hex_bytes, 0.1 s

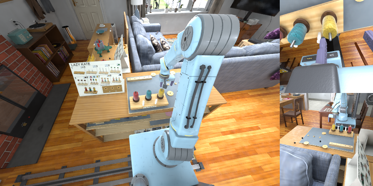R 167 525 487, 1 100 -1, 99 -1 14, 71. Base. Head -10 52. Camera 716, 0 79 62, 100 0 0

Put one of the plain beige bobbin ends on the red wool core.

8628D088C800800800000800800800800800
